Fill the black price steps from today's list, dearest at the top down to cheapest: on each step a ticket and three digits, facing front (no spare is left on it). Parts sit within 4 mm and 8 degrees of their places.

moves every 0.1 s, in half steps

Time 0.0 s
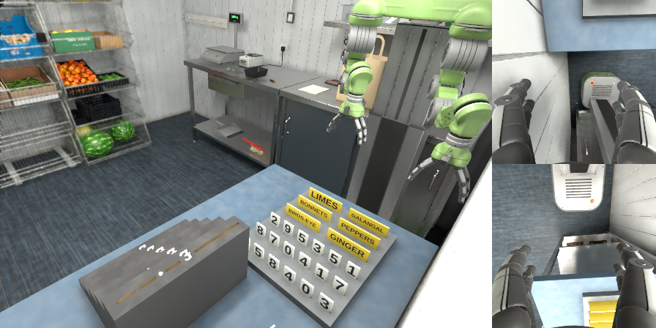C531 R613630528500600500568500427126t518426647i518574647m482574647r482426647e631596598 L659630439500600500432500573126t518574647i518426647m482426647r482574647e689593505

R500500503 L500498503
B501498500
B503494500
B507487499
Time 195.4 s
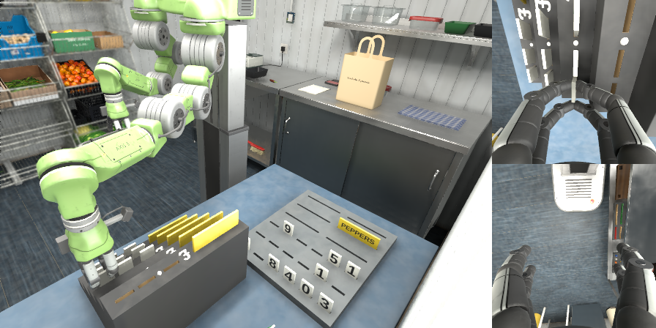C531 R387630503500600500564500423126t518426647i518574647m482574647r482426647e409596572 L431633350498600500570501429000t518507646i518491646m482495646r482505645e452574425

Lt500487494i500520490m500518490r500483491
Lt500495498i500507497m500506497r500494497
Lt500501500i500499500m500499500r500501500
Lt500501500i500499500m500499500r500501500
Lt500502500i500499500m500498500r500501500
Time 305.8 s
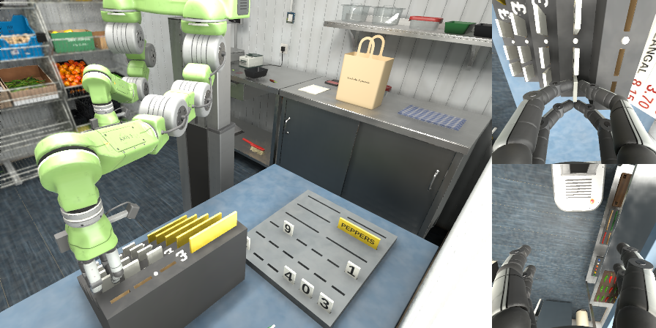C531 R388630477500600500583500445126t518426647i518574647m482574647r482426647e390596550 L439623340501600494569495428005t518512646i518491646m482493647r482507647e456570419

Li500498499
Li500499500
Lt500501500i500498500m500497500r500503500
Lt500500501i500497501m500495500r500505500
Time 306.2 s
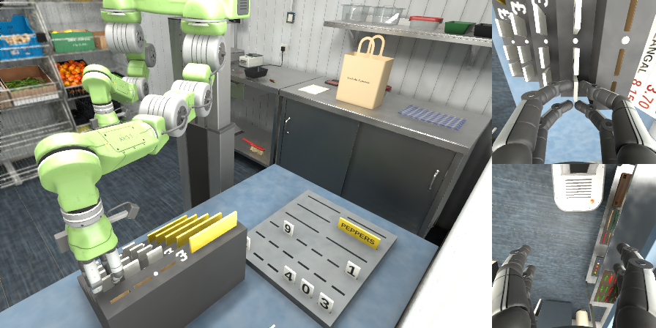C531 R388630477500600500583500445126t518426647i518574647m482574647r482426647e390596550 L439624340501600494569495428008t518513645i518490645m482491646r482510646e456571419

Li500497501m500495501r500505501
hold
Lt500500501i500498501
Lm500499500
L499496504t500501501m500499500r500501500
L499490504i500499500m500499500
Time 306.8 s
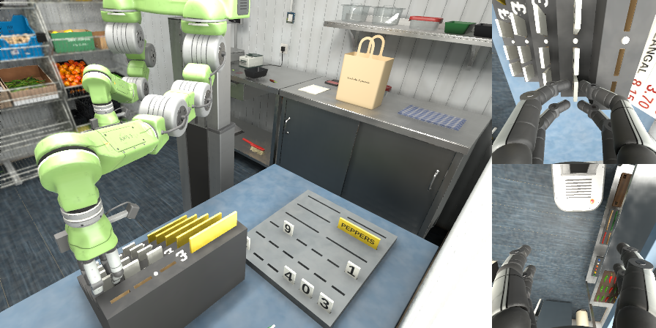C531 R388630477500600500583500445126t518426647i518574647m482574647r482426647e390596550 L439623340501600494569495428011t518514647i518487647m482487647r482514647e456570419

L505478507t500502500i500497500m500497500r500502500
L519460505500496500500r500502500
L543452506500488500500i500498500m500498500
L571450510502480501500
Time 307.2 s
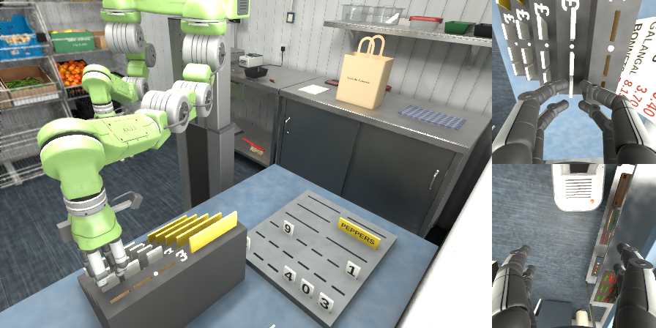C531 R388630477500600500583500445126t518426647i518574647m482574647r482426647e390596550 L443616341501600494572495431015t518515647i518484647m482484647r482516647e458568420

L590456518503474500500
L601460521503470500500
L603470528502468501500
L602476532502466501500
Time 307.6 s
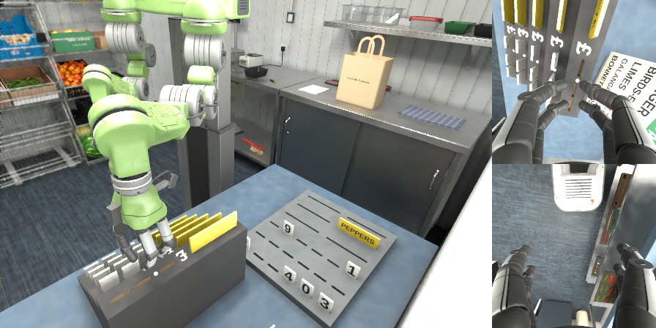C531 R389630477500600500583500445126t518426647i518574647m482574647r482426647e390596550 L464609345501600495585496447016t518516647i518484647m482484647r482516647e468565423

L603482538503466500500
L602490542503464500500
L599498548501464498500e544512532
L597504554501462498500e541516535
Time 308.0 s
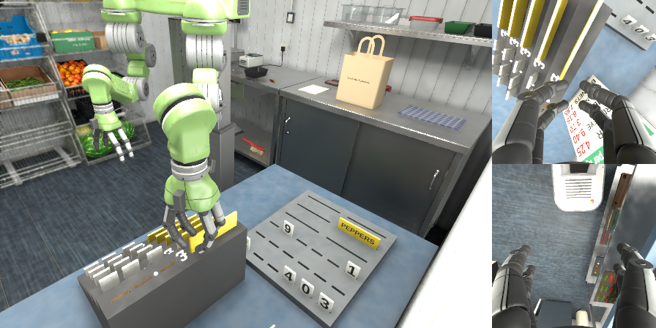C531 R389630477500600500583500445126t518426647i518574647m482574647r482426647e390596550 L486607353502600496596497471016t518516647i518484647m482484647r482516647e478566430

L595508557502462501500e539516538
L592516561502462501500
L587522564503462500500
L583528569503462500500
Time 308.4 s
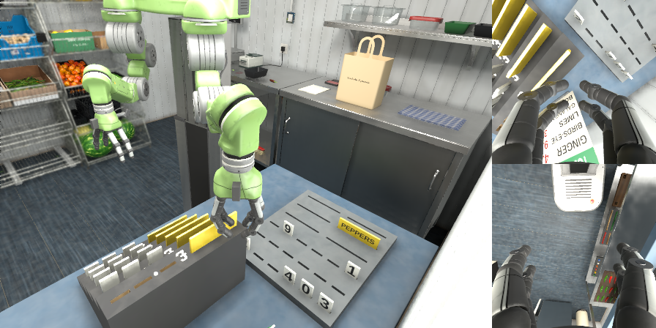C531 R389630478500600500583500445126t518426647i518574647m482574647r482426647e390596550 L505610366502600497600498499016t518516647i518484647m482484647r482516647e486570439

L579534571502462501500
L574538571502462501500
L570542573502462501500
L567548576503462500500
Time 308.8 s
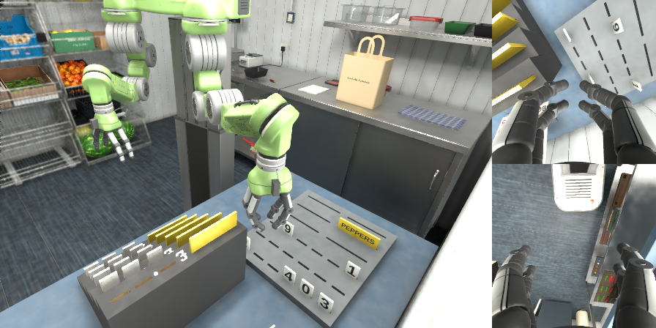C531 R389630477500600500583500445126t518426647i518574647m482574647r482426647e390596549 L521618381501600499596499527016t518516647i518484647m482484647r482516647e491575450

L561552577502462501500e514550547
L556554578502464501500e511554544
L552558579502466501500
L549562580500468500500
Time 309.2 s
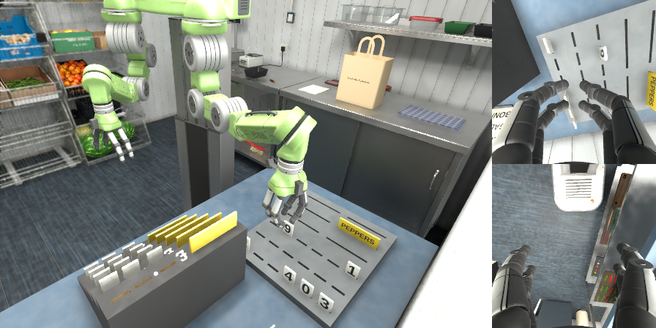C531 R389630477500600500583500445126t518426647i518574647m482574647r482426647e390596549 L534630397500600500586500552016t518516647i518484647m482484647r482516647e493585460

L543564575500470500500
L535562571502472501500
L527554560503478500500
L518544545501484498500
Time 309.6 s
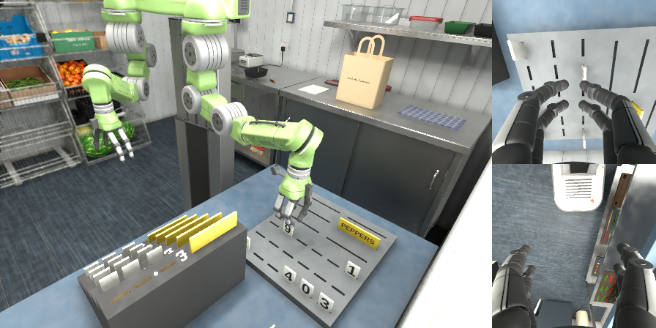C531 R389630478500600500583500445126t518426647i518574647m482574647r482426647e390596549 L542643411500600500574500568016t518516647i518484647m482484647r482516647e492593469

L511534532500490500500
L507524521500494500500
L501514511
L501506506
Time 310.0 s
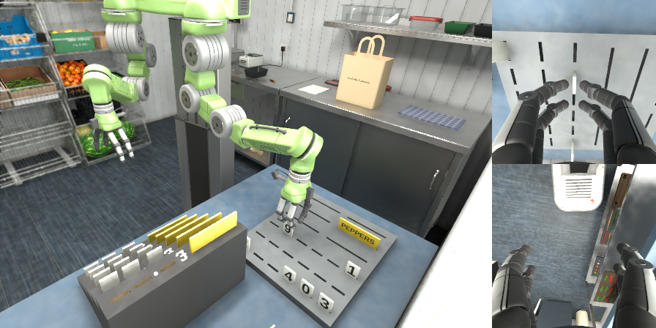C531 R389630478500600500583500445126t518426647i518574647m482574647r482426647e390596549 L543649416499600500570500571016t518516647i518484647m482484647r482516647e491596472

hold
hold
hold
L499512502
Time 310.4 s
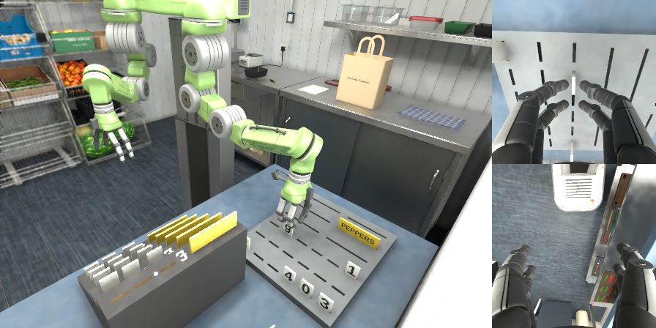C531 R389630478500600500583500445126t518426647i518574647m482574647r482426647e390596549 L544650416500600500570500571016t518516647i518484647m482484647r482516647e491596472

L497524500m500501500r500499500
L497528500498500499500t500496499i500506498m500506498r500494498
L499522502t500499500i500502500m500502500r500498500
L499512502t500496499i500506498m500506498r500494498
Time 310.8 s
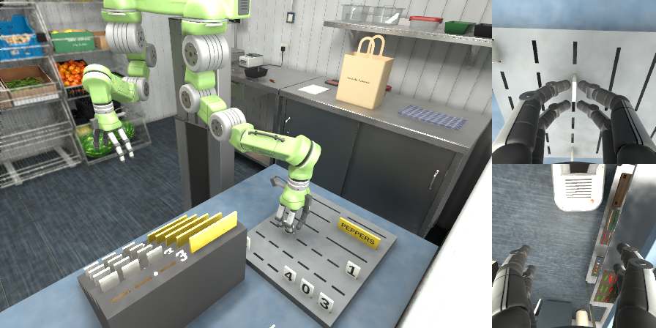C531 R389630478500600500583500445126t518426647i518574647m482574647r482426647e390596549 L543656416500600500570500571011t518514646i518487646m482487646r482513646e491598472

Lt500501501i500499501m500498501r500502501
L499498502
Lt500499501i500500501m500501501r500500501
Lt500495500i500504500m500504500r500496500
Lt500494500m500505500r500495500
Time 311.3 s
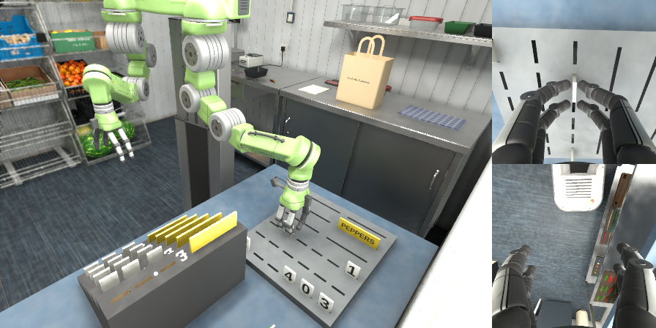C531 R389630478500600500583500445126t518426647i518574647m482574647r482426647e390596549 L543656416500600500570500571008t518512647i518488646m482488647r482512647e491599472

Lt500494500i500505500m500505500r500495500
L500500503t500499500i500499500m500505500r500495500
Lm500505500r500495500
Lt500494498i500507498m500505498r500495498
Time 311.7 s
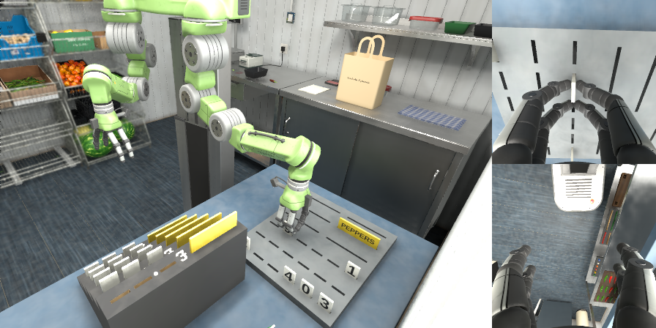C531 R389630478500600500583500445126t518426647i518574647m482574647r482426647e390596549 L543656416500600500570500571005t518509647i518489647m482493647r482507647e491599472

L499498502t500487494i500517492m500514492r500486492
Lt500481490i500526487m500523486r500478486
Lt500481490i500527486m500524486r500477486
hold
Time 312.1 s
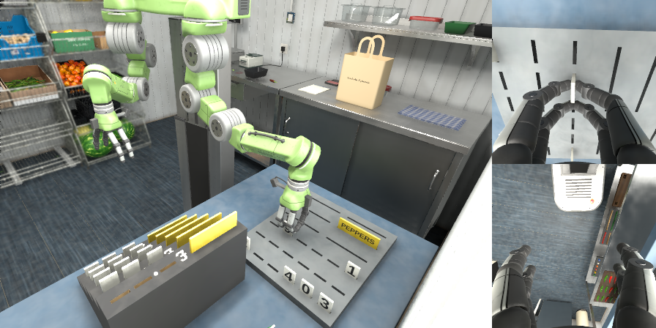C531 R389630478500600500583500445126t518426647i518574647m482574647r482426647e390596549 L543656416500600500570500571000t518506646i518491646m482495645r482505645e491599472

Li500526486
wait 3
L499492502
L499484502
L499482502
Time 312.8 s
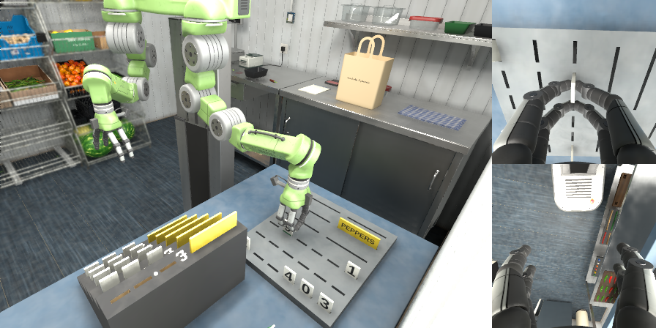C531 R389630478500600500583500445126t518426647i518574647m482574647r482426647e390596549 L543654416500600500570500571000t518506646i518491646m482495645r482505645e491598472

L498482503
L498482503
L499480502
L500478503
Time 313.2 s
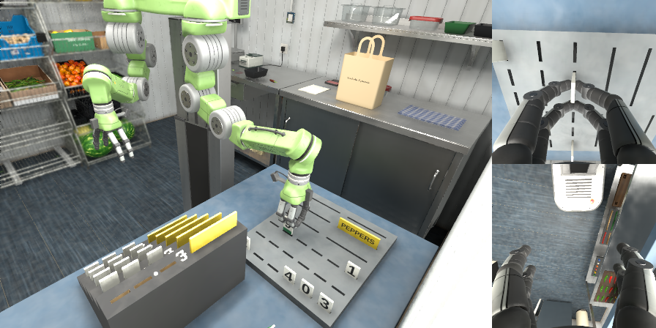C531 R389630478500600500583500445126t518426647i518574647m482574647r482426647e390596549 L543650416500600500570500571000t518506646i518491646m482495645r482505645e491597472

L500476503
L499484502
hold
hold
hold
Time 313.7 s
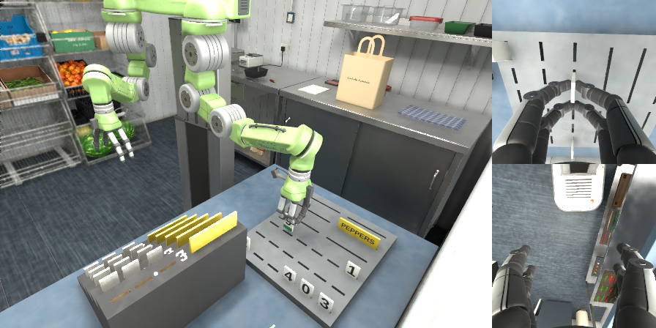C531 R389630478500600500583500445126t518426647i518574647m482574647r482426647e390596549 L543648416500600500570500571000t518506646i518491646m482495645r482505645e491595472

L494472482501508498500
L487446459501518496500
L477430436501528493500
L467430425502534491500
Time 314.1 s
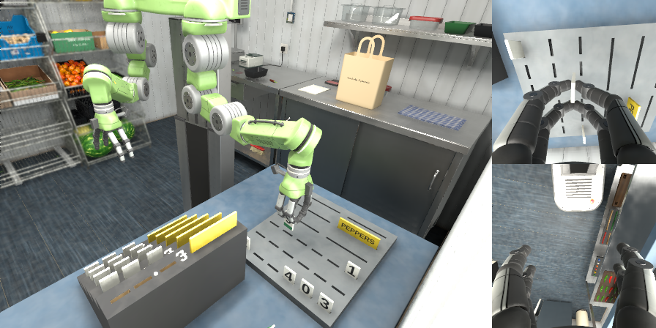C531 R389630478500600500583500445126t518426647i518574647m482574647r482426647e390596549 L541639408503600500578498563000t518506646i518491646m482495645r482505645e492591467

L459428419503540490500
L452432419502544488500
L447434422500546487500
L442436426497546488500e483482454
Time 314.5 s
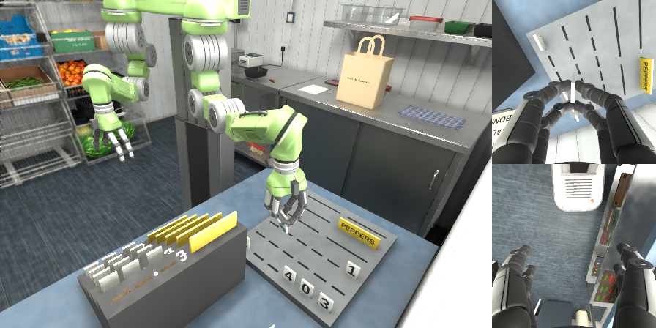C531 R389630477500600500583500445126t518426647i518574647m482574647r482426647e390596549 L532625390512599500593489536000t518506646i518491646m482495645r482505645e491584456

L436438429497548488500e479486455
L431442430497550488500
L425446433494550488500
L419450438493550489500
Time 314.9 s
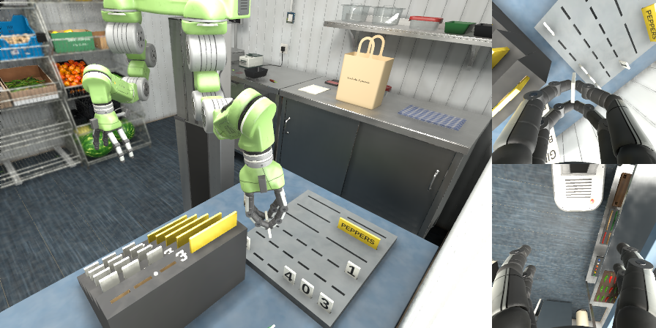C531 R388630477500600500583500445126t518426647i518574647m482574647r482426647e390596549 L518613374520598492598480501000t518506646i518491646m482495645r482505645e485581448

L414454444493550489500
L409458448490550490500
L404466454489548491500
L400472459489546491500
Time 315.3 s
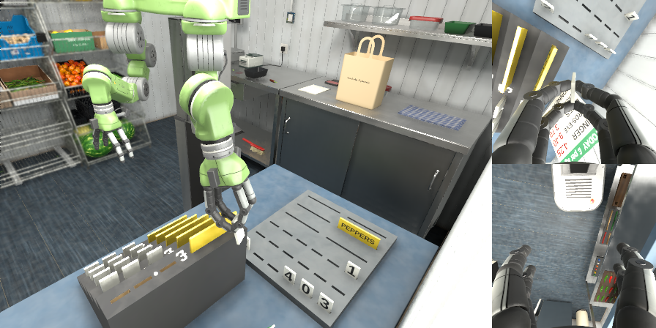C531 R388630477500600500583500445126t518426647i518574647m482574647r482426647e390596549 L499604362522595479590472468000t518506646i518491646m482495645r482505645e477580443

L396480463491544493500
L391488470489544494500
L395500478489540494500t501483491i500527485
L404512485491536495500
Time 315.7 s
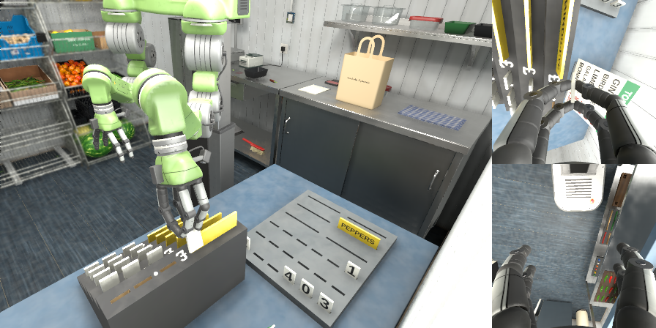C531 R388630477500600500583500445126t518426647i518574647m482574647r482426647e390596549 L476602354519592466574464444000t518506646i518491646m482495645r482505645e469583442

L428522491494528498500
L451524494494518501500
L474524497497510500500
L490522500
